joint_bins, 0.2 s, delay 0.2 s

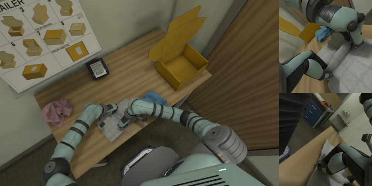R joints 27 22 -34 103 84 -92 -15, 386 -37 15, 0 1 -100, 2 100 1, 0, tips 11 26 104, 15 39 104, 3 39 104. L joints 70 25 -78 67 114 -50 -35, 496 -37 16, 0 -1 -100, -1 100 -1, 0, tips 12 -28 105, 16 -41 105, 2 -41 106. Torso joints 260. Base. Camera 196 24 897, 32 -28 -91, -60 -80 3

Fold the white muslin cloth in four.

133 131 127 135 133 123 140 0 128 128 128 128 128 128 128 128 128 132 133 129 136 129 125 135 2 128 128 128 128 128 128 128 129 128 128 128 128 128
